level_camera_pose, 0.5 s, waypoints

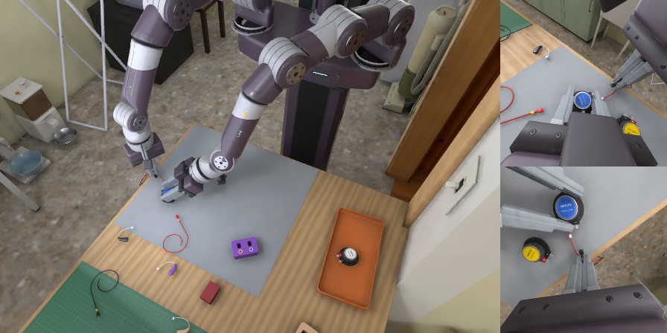R -298 813 604, 0 100 0, -84 0 -55, 3. L -242 818 532, -78 62 -6, -8 0 100, 35. Base. Camera 845, -1 80 60, 100 1 0
R426703401500600500416500445003 L439704383422562494492500600035 B500500500

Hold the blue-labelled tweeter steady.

R429706397500600499416500446000 L439704383422562494492500600000 B501500501
